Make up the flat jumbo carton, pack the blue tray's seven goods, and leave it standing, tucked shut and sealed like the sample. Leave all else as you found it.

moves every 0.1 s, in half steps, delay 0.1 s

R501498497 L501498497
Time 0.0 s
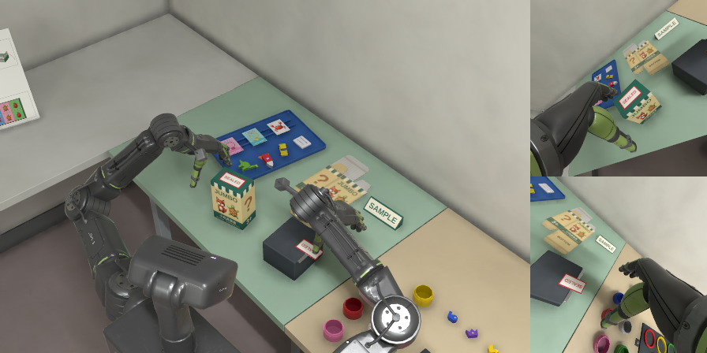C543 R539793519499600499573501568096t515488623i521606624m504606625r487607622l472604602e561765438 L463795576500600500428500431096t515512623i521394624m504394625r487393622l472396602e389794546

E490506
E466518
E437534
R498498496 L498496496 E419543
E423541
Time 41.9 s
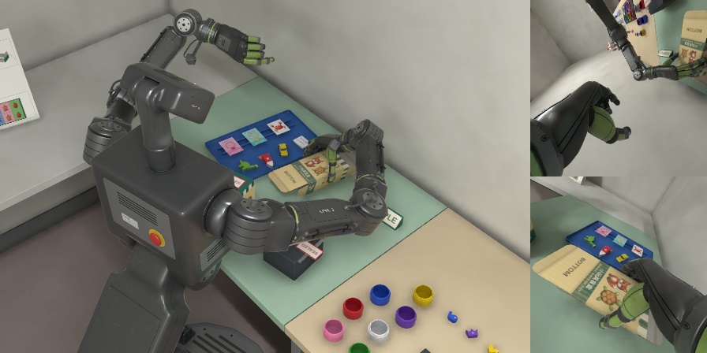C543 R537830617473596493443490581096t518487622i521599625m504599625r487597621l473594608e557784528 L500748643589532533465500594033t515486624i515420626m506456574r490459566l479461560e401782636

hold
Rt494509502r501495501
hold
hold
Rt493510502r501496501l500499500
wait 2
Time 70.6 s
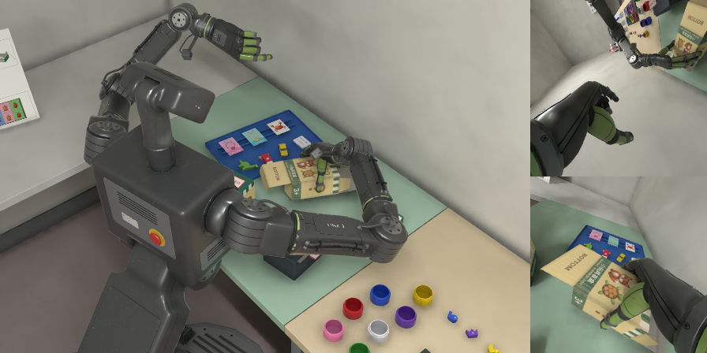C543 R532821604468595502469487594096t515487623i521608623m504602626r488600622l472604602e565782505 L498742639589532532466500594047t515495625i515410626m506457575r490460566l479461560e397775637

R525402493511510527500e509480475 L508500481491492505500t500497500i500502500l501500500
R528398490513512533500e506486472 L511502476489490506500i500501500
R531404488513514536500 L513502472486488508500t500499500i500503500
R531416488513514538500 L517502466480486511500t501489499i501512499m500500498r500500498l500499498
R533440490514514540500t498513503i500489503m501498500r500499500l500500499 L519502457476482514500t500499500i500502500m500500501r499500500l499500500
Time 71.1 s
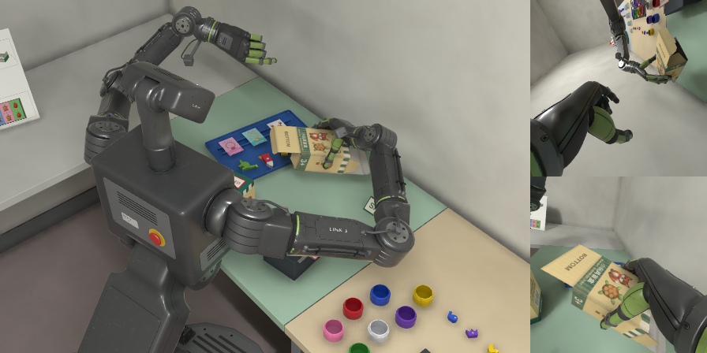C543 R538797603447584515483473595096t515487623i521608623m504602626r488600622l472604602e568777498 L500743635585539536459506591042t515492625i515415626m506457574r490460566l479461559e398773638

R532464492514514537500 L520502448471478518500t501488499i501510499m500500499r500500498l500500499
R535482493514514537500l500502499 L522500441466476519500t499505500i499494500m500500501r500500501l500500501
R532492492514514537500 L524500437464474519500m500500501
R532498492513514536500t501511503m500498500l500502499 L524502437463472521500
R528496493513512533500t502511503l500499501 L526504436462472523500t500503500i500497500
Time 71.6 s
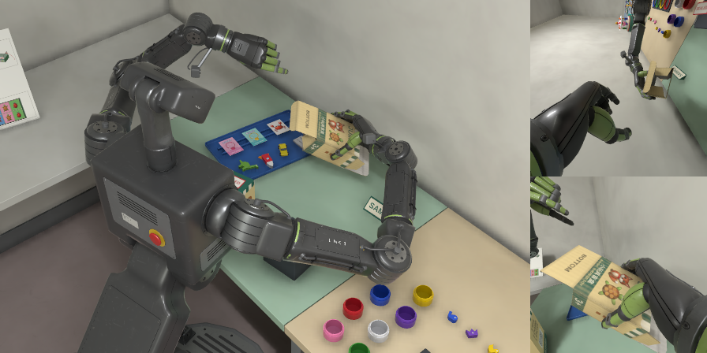C543 R548787601424554534511458590096t513488623i522608623m505602626r488601622l472606601e566784492 L507745620567564537437524574038t515490624i515417625m506457574r490460566l478461559e405766639

R522496495511510527500 L533510438461472521500
R513498497508508519500 L540518441462472520500
R506498498 L545524444465472520500
R499498498500500503500e495512504 L544528450466476519500
R497496500 L535524460474482513500
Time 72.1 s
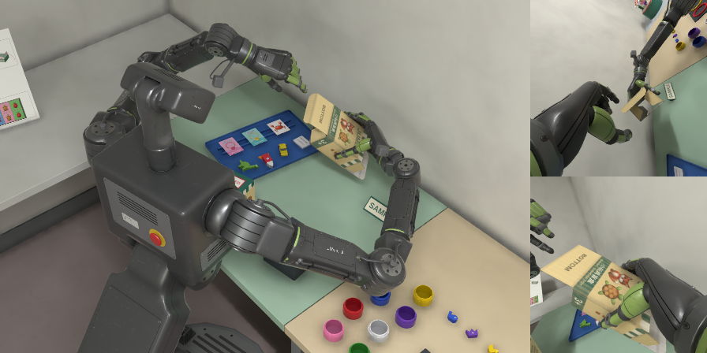C543 R552787601418537543525455586096t515487623i522607623m505602626r488600622l472605602e563790489 L517750604544586525416530545040t515491624i515415625m506457574r490460566l478461559e423758638

R496498501500500500500 L521516475483488508500
L508506488492494503500
hold
hold
L496498501500500500500
L497498500
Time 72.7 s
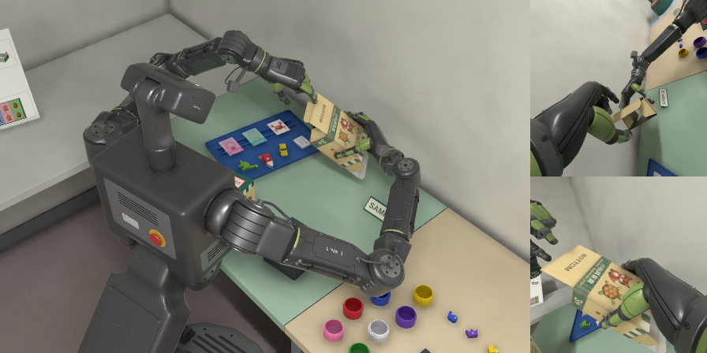C543 R552787601418537543525456586096t515487623i522607623m505602626r488600622l472605602e562792489 L522754599537591519411529535040t515491624i515415625m506457574r490460566l478461559e431757635

hold
hold
hold
Rt502511503i499489504m499498500
hold
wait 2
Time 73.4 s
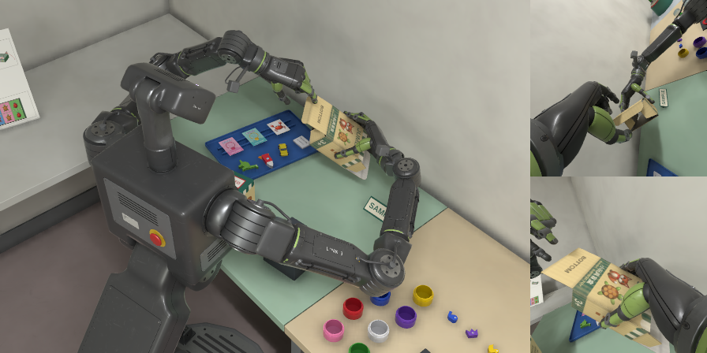C543 R552787601418537543525456586096t516487623i521608623m504602626r487600622l472605602e562792489 L522754599537591519411529535040t515491624i515415625m506457574r490460566l478461559e431757635

L495518507498494491500
L494538512495492484500
R496498501 L509544511496494488500
L527538505
Rt499511503i499488503m500499500 L534532498
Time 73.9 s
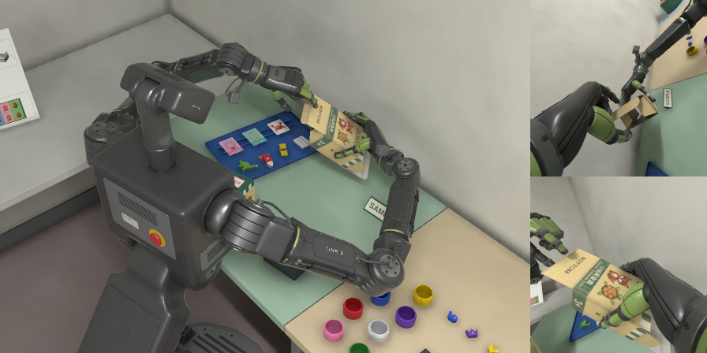C543 R552787601418537543525456586096t516487623i521608623m503602626r487600622l472605602e562792489 L524761601543588519412537530041t515491624i515415625m506457574r490460566l478461559e427765636

L530528499
L518518501
L510510503
hold
hold
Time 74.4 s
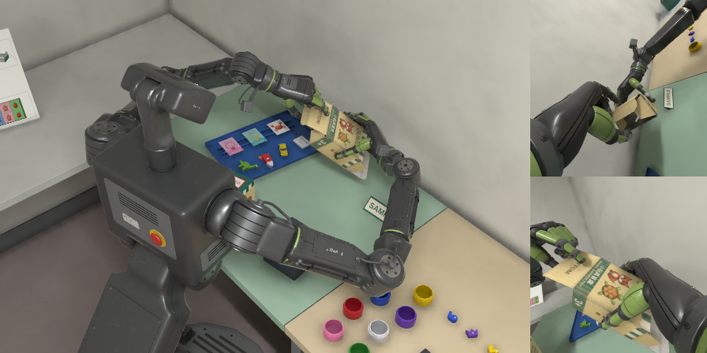C543 R552787601418537543525456586096t515487623i521607623m503602626r487600622l472605602e562792489 L530767601543588519412536530040t515491624i515415625m506457574r490460566l478461559e431769634

hold
L493494498503496513500t500494500i500506500
L490488497507492528500t500488500i500512500
L492482493508492532500t500488500i500512500
L497482492507492528500t500490500i500512500
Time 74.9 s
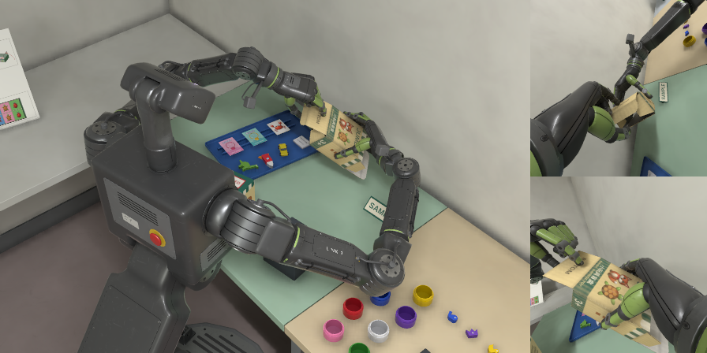C543 R552787601418537543525456586096t515487623i521607623m503602626r487600622l472605602e562792489 L529766601531593522407524528029t515484625i515423626m506457574r490460566l478461559e434763633

L499484496507490528500t500491500i500512500
L500486497508490529500t500491500i500503500
L502486496509490531500t501501499i501502499m500500499r500500499
L501486494508490529500m500500498l501500499
L496488495504496512500t500503499r500500498
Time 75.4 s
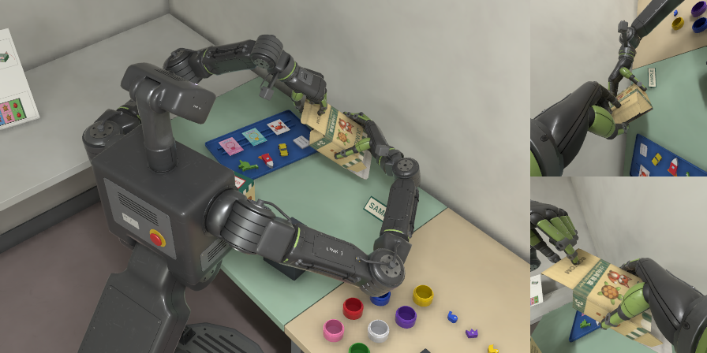C543 R552787601418537543525456586096t515487623i521607623m503602626r487600622l472605602e562792489 L529763600505596529402499521019t515476625i515428626m506457574r490460566l478461559e446749628

L490492497498502491500m500500498l500500498
L485494504495506481500t500499500i500503500
L484494505494508477500l500500499
L482496504491512466500e451542531
L481500502489512460500t500496500i500504500m500500503r500500502l500500502
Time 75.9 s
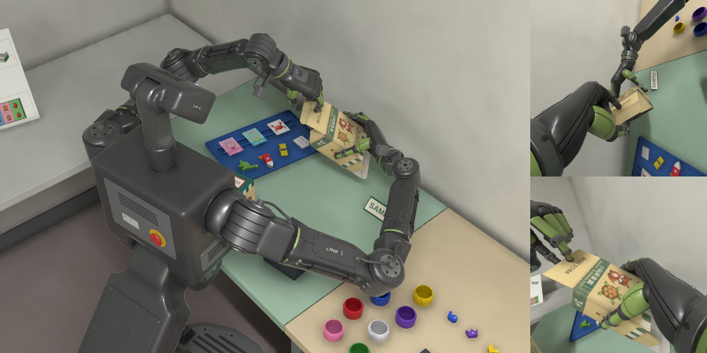C543 R552787601418537543525456586096t515487623i521607623m503602626r487600622l472605602e562792489 L527761600514595527403507524019t515478624i516432625m506457572r490460564l478461557e443750629

L486500501493508475500i500504500
Lt500496500
Lt500496500
L499498498500500500500
L496500501t500496500
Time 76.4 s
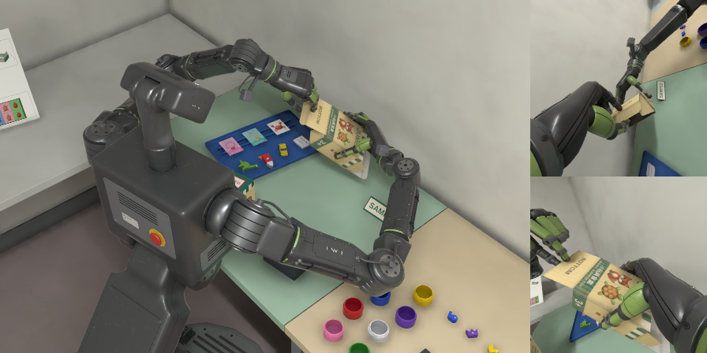C543 R552787601418537543525456586096t515487623i521607623m503602626r487600622l472605602e562792489 L526761600529593523407522528012t515473624i516436625m507457574r490460566l478461559e435758634

L492504503t500499500i500503500m500500499l501500500
L491514507498504484500m500500498r500500499l501500499
L487528513490512462500r500500498
L484536515486518447500t500498500m500500498l500500498
L487538516485518443500i500502500
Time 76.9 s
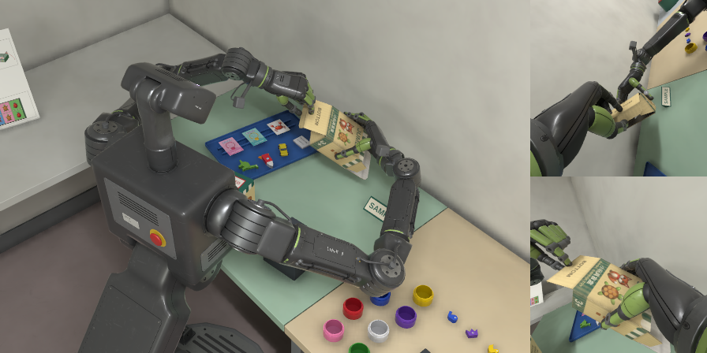C543 R552787601418537543525456586096t515487623i521607623m503602626r487600622l472605602e562792489 L525766602546587517414540532009t515472624i516439625m507457573r490460565l479461558e428767635

L496532511487516449500
L505526506491512459500
L512520503493510465500t500498500i500502500
L516518500492510468500
L514516502492510471500t500498500l500500501
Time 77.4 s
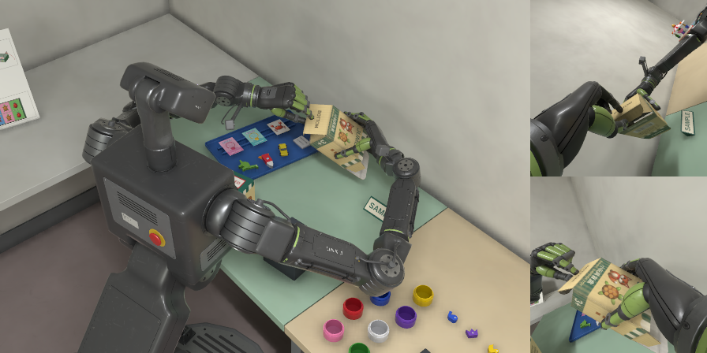C543 R552787601418537543525456586096t514487623i520607623m503602626r487600622l472605602e562792489 L527772603578562502442573536007t515471624i516441625m507457572r490460564l479461557e411791632

L510512503494508477500i500499500m500500501
L506506501496504485500
Rt501511503i501488504m501499500r499498501 Lr500500501
L499498498500500497500
hold
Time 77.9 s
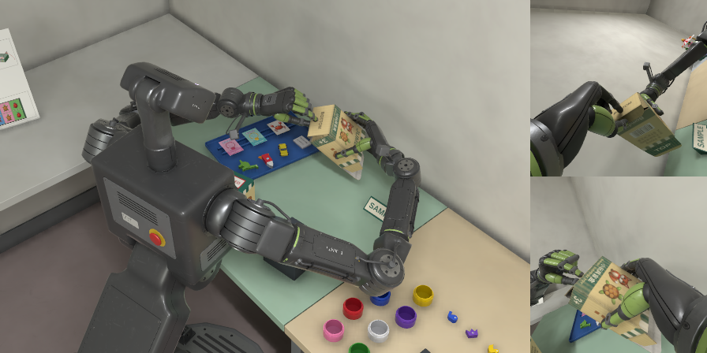C543 R553787601418537543526456586096t515487623i521608623m504602626r487600622l472605602e562792489 L529774603587550496455582536007t516471625i516441625m507457573r490460564l478461558e408794630

L499498498500500500500
hold
Rt500513503i500484504m500497500 L498494497501498507500t500499500
Rt500514503r501498500 L492492496499494518500t500501500
L491486495501490527500t500503500i500497500
Rt500514503 L491482495504490528500
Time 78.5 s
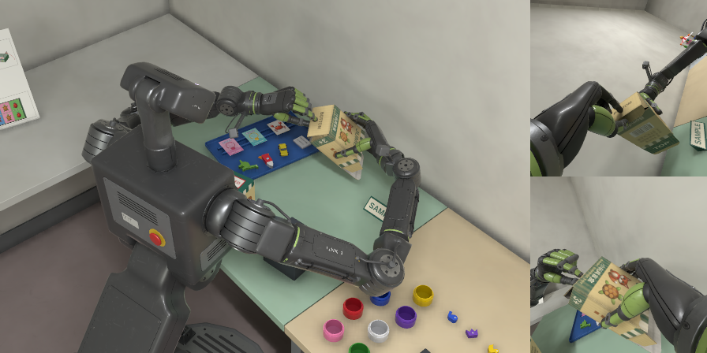C543 R552787601418537543526456586096t515488623i521606624m504602626r487600622l472605602e562792489 L529774603584555498449579535007t516471625i516441625m507457573r490460565l478461558e409795630

Ri500487503r500497500 L492480496505490526500
L490480497506492523500
L490484497505494516500
Rt501514503m500497500r500499501 L492490496503498510500
L496494498502500506500
